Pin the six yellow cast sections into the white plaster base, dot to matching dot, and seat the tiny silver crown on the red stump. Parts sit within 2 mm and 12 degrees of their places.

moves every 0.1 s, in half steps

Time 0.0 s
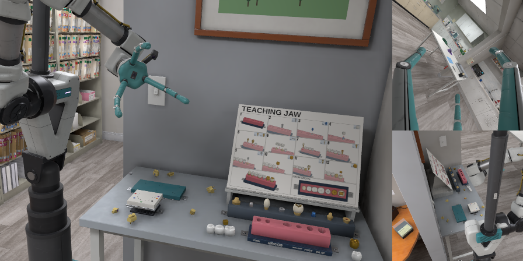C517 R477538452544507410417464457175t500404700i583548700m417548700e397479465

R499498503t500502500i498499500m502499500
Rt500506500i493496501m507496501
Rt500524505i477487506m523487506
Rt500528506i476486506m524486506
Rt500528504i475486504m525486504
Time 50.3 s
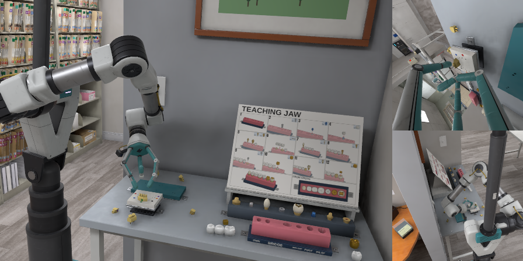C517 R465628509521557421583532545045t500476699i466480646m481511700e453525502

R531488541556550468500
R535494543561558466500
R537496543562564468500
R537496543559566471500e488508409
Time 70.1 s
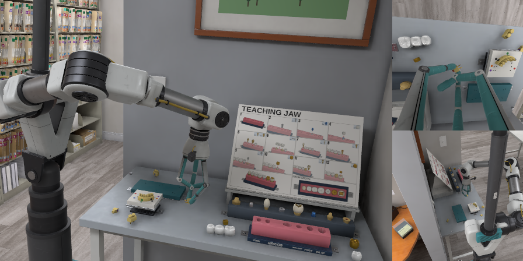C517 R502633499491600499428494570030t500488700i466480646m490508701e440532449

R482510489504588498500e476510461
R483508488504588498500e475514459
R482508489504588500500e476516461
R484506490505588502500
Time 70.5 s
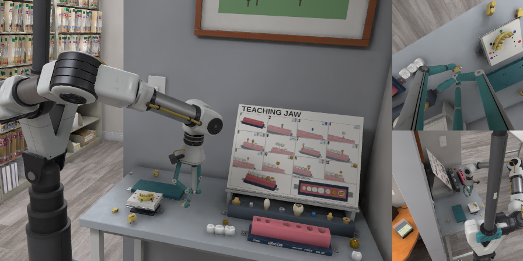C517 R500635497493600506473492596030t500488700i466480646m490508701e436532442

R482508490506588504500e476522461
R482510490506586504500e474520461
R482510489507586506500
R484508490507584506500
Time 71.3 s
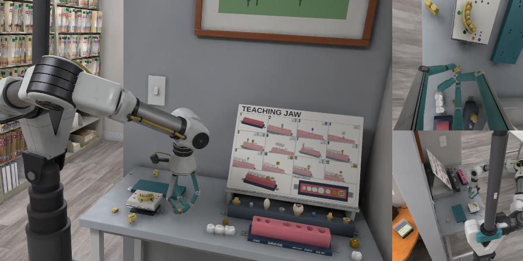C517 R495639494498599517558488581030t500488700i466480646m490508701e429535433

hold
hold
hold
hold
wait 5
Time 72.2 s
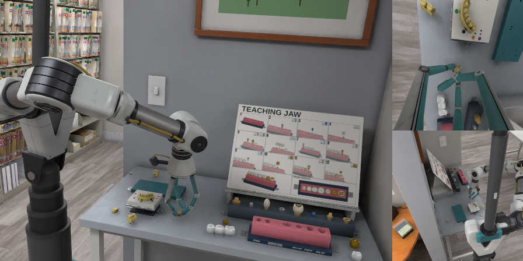C517 R495641493499598517560487579030t500488700i466480646m490508701e429535433

R496500502501500497500
R496502500503500492500
R492506497508498483500
R491508495510496478500
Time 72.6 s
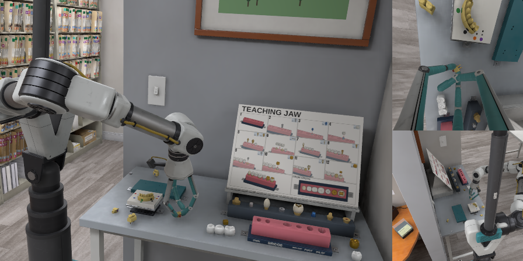C517 R495642493504598520559481579030t500488700i466480646m490508701e427536430

R491510495512496477500
R492510497510498482500
R496508500
R496506502502500495500
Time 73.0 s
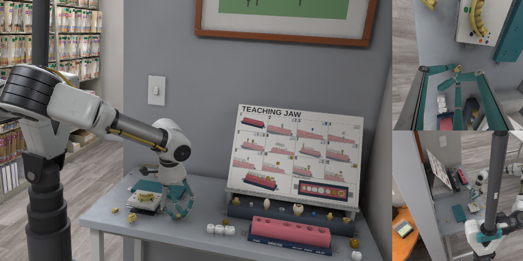C517 R495643493513596525556472578030t500488700i466480646m490508701e420538424

hold
hold
hold
hold
Rt500497499m496502500
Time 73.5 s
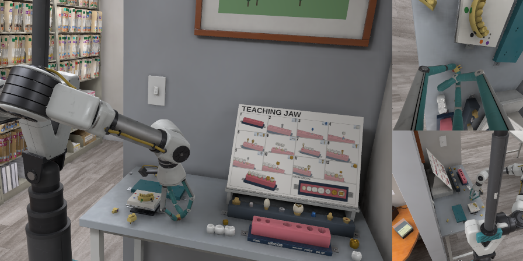C517 R494644493514596525555471578030t500488700i466480646m490508701e420539424

Rm497502499
Rm497502499
Rt500495500m497502500
Rt500495501m497501500
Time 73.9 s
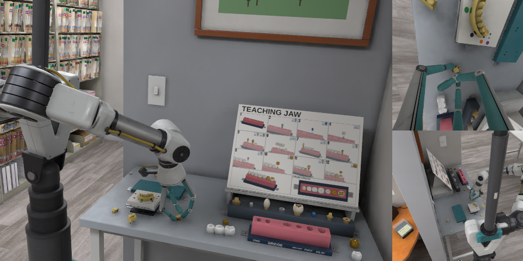C517 R494644493514596525555471578036t500484699i466480646m486510700e420539424

Rt500494501m498500500
Rt500492502
Rt500492502
Rt500492502
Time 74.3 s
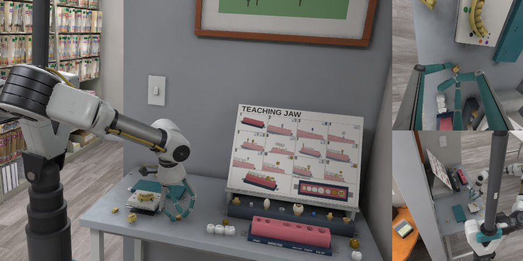C517 R495643493514596525555471578040t500480700i466480646m484510701e420538424

hold
R498502501
hold
Rt500495501
Rt500496501
R498500501t500497501
R497492499
R497480499500498500500t500498501
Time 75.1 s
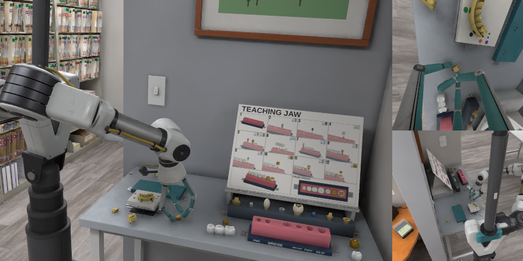C517 R495643493514596525555472578042t500477700i466480646m484510701e420538424

R495464498
R497454499501486497500t500502499
R499456498502470495500t500503499m499500499
R502466495505450491500
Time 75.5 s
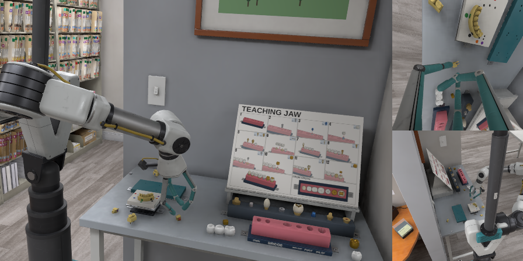C517 R494636492513595527546470584040t500479700i466480646m483510700e417537423

R504480494505430487500
R504488494508416483500
R504494494510408478500
R504496494511406475500e499554487
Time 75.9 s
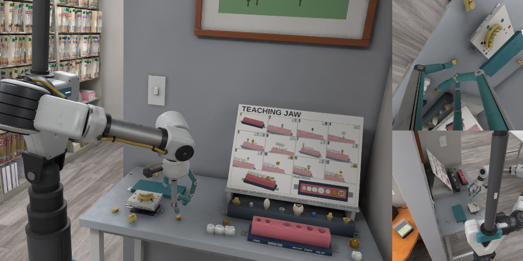C517 R495634491506593537498463593041t500480700i466480646m483510700e416545420

R504498494514406472500
R506498493515406471500
R506498495516408468500
R506498495517408466500
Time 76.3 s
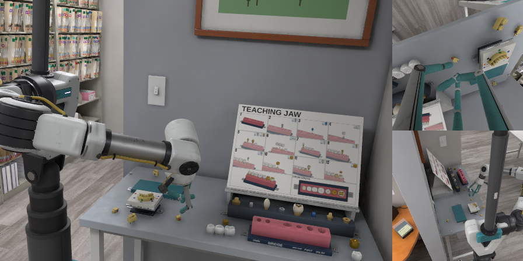C517 R495634490498588547444460573041t500480700i466480646m483510700e417553418

R505498496520410462500
R504498494522412462500e511546504
R504498494523414459500
R504498494527414457500
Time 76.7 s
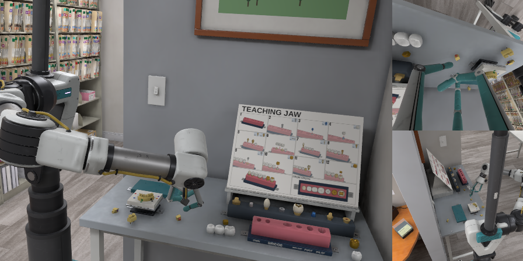C517 R496633490491583556409471529041t500480700i466480646m483510700e418561419

R505500496528416455500
R504500494530418454500
R505498496531420451500
R505498496532422448500
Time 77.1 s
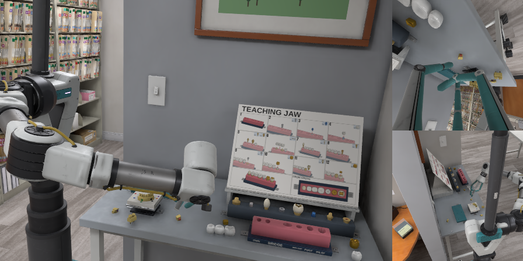C517 R497633489483575564402497478041t500480700i466480646m483510700e421569421

R505498496535424447500
R504502494535428447500e523538522
R505508496534434449500
R503520497529446458500
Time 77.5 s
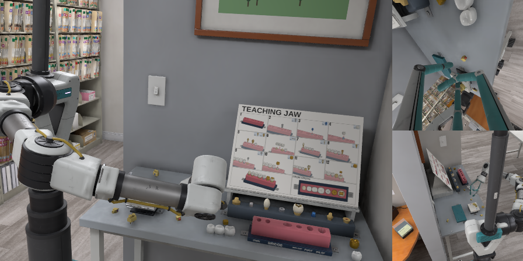C517 R497634488477567570423532444041t500480700i466480646m483510700e425576425

R502534499521462469500
R500542500511478482500
R499538503505490491500
R497526503
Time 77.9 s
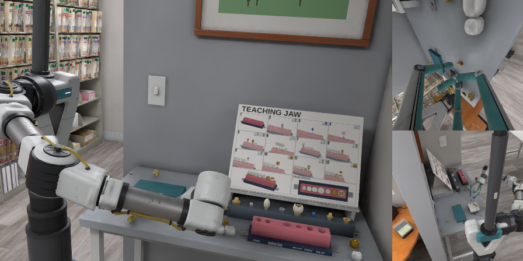C517 R497640488474564572435544438041t500480700i466480646m483510700e427581428

R499512503
R499504503
hold
hold
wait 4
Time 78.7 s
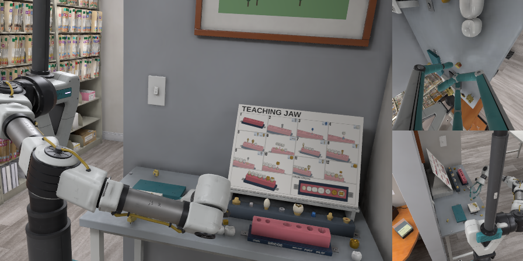C517 R497641488474564572435544438041t500480700i466480646m483510700e427582428

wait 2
R497502503500498500500
R498508505500496500500
R498516510
R497520512498496501500
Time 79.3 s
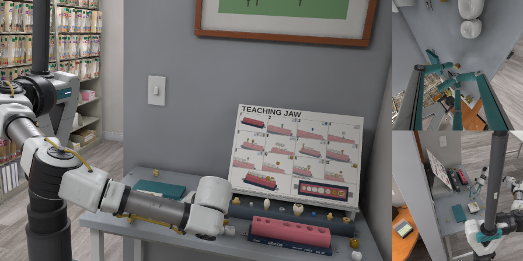C517 R497643488473564572436544437041t500480700i466480646m483510700e428583429

R497518512
R496512511
R496506506
R497502503
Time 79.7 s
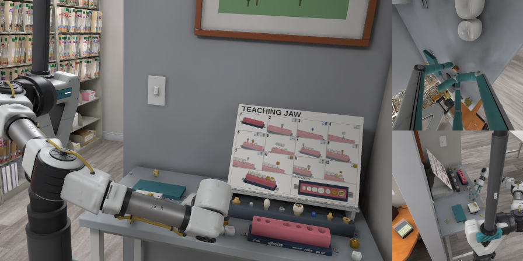C517 R497646490472564571437543436041t500480700i466480646m483510700e429584430

R499500503500500500500
R499498503
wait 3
Rt500502501m503498501
hold
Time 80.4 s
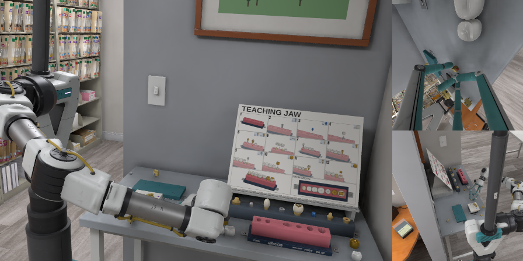C517 R497646490472564571437543436040t500480700i466480646m483510700e429584430

Rt500503501m504497500
Rt500504500m505497499
Rt500505500m505497499
Rt500505500
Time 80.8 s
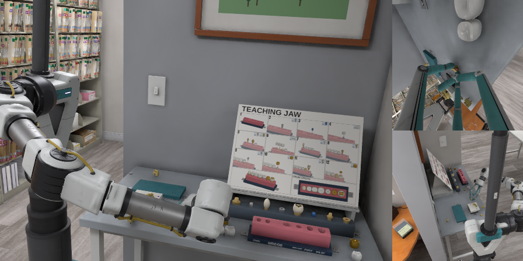C517 R497646490472564571437543436033t500485701i466480646m489507700e429584430

Rt500506499m504497499
Rt500507498m505496499
Rt500508498m505495499
Rt500508497m505494498
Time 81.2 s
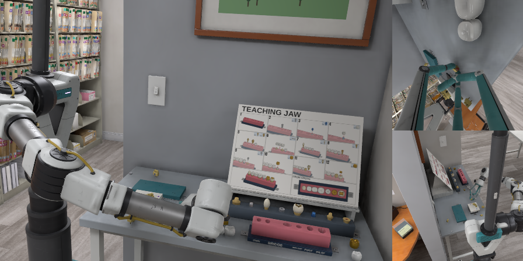C517 R497646490472564571437543436031t500487701i466480646m489508700e429584430

Rt500508497m504492497
Rt500508497
hold
hold
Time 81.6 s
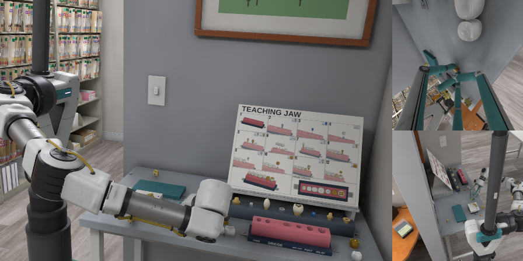C517 R497646490472564571437543436031t500488700i466480646m488508700e429584430

R500492500
R501484497
R501466493
R501448493498500501500
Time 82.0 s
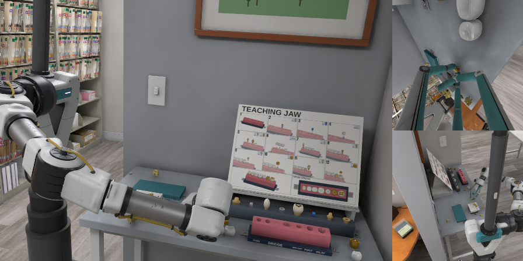C517 R497644489472564571437543436031t500489700i466480646m487508700e429583430

R495430498491502504500
R491420509478504510500
R481418522459508516500
R473426532442512522500e520402506
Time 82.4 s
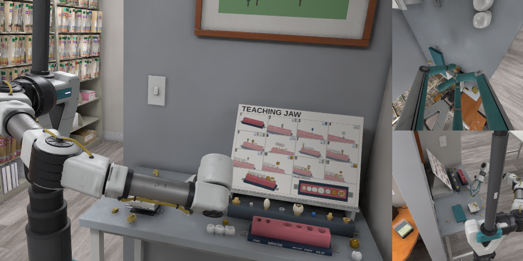C517 R496632489470571564434533433031t500489700i466480646m487508700e429575428

R468438541430516525500e529394520
R465448544421520525500
R463460545417524520500
R461466546414526514500
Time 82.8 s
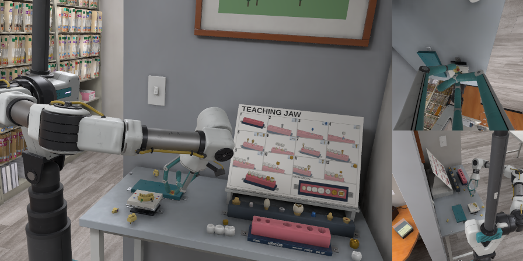C517 R490624493464588532424493435031t500489700i466480646m487508700e434556433

R461472546415526510500
R460478547416528503500
R460486547415528497500
R459494545415528492500
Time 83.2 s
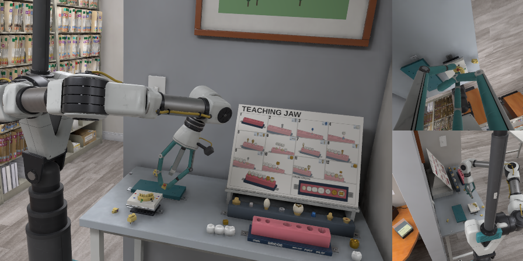C517 R483621498464593492416464459031t500489700i466480646m487508700e442541446

R459502545416528485500
R461510544419526482500
R464520538430520481500e541468620
R472526530444516483500
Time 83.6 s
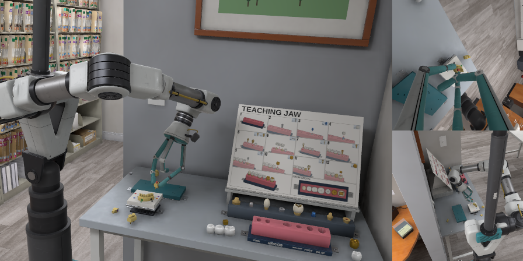C517 R477622503469583455408461491031t500489700i466480646m487508700e450533467

R480526520464510488500
R490520511480506494500
R494512505492502497500
hold
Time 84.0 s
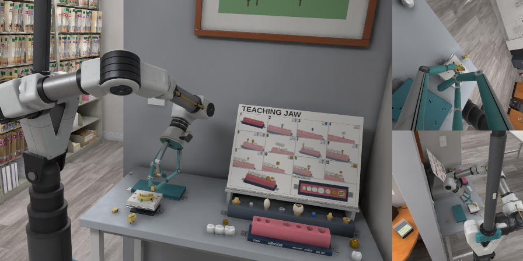C517 R475626504471576442406465502031t500489700i466480646m487508700e453533476

hold
hold
hold
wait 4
R499498503502496504500
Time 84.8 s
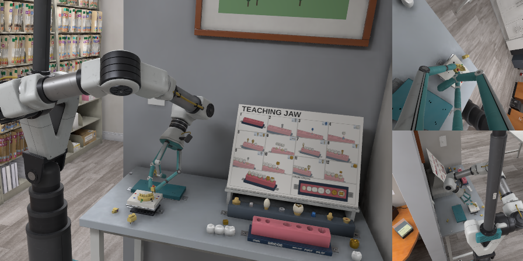C517 R475626504471577443406466502031t500489700i466480646m487508700e453533476

R501498502503492507500
R503502501505488511500
R503506501506484513500
R501510502505486511500
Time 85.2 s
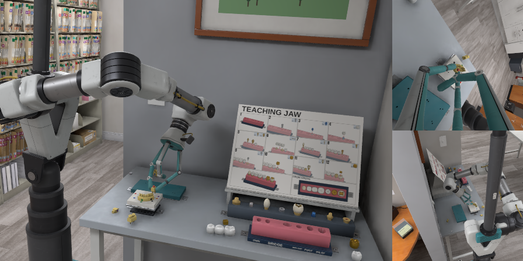C517 R475626504470576443408460495031t500489700i466480646m487508700e454534476

R502512504504490509500
R499510503
R499508503
R499504503
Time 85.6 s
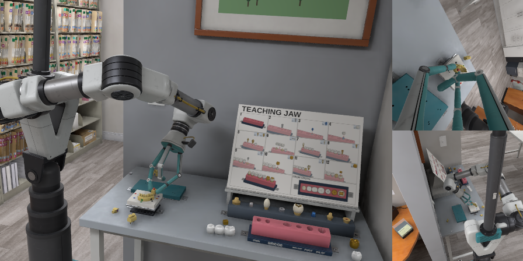C517 R475629504469576443410457490031t500489700i466480646m487508700e454536476

hold
hold
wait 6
R499500503498498501500
R499502503
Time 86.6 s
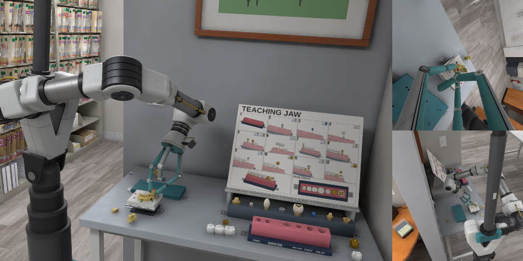C517 R475629504470576443410457490031t500489700i466480646m487508700e454537477

R499506503
R498508501
R498506501501498502500
R496504502
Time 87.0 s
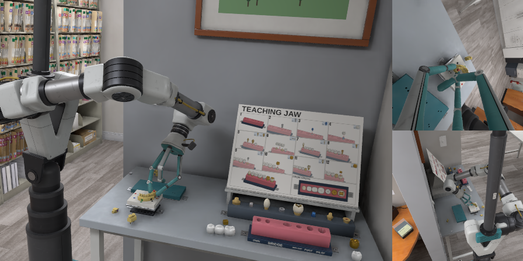C517 R475630504470576442411456490031t500489700i466480646m487508700e455537477

hold
R499500503
hold
hold
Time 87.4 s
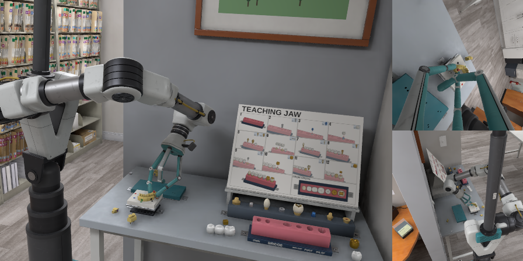C517 R475631504470576442411456489031t500489700i466480646m487507700e455538477

hold
hold
R497500503
R497502503
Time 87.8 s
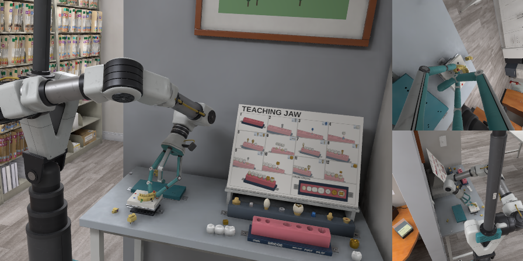C517 R475631504470576442411456489031t500489700i466480646m487507700e455538477

hold
R499502503
R499502503
hold
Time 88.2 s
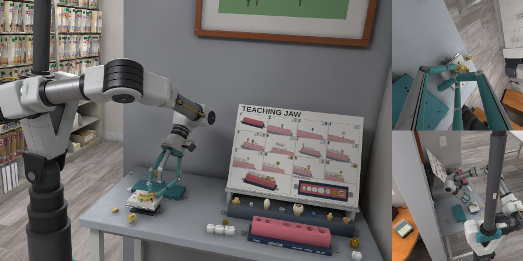C517 R475632504470576442411456489031t500489700i466480646m487507700e455538477

hold
hold
Rt500497499m496502500
Rm497502499
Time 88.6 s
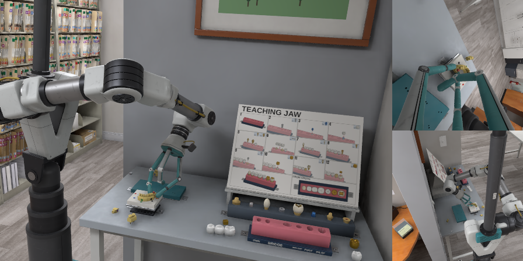C517 R475632504470576442411456489033t500488699i466480646m485509700e455538477

Rm497502499
Rt500495500m497502500
Rt500496501m498501500
hold
Rt500497501m501500500
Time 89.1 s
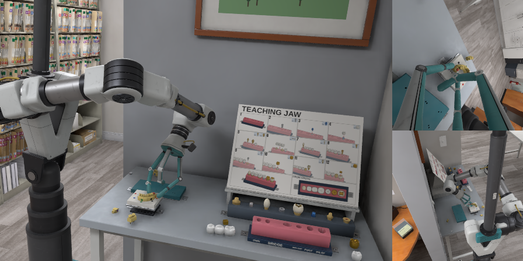C517 R475632504470576442411456489038t500483699i466480646m483510700e455538477

Rt500496501
Rt500495501
Rt500494502
Rt500493502
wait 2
R502494504t500494501
R502486505t500495501
R504470509
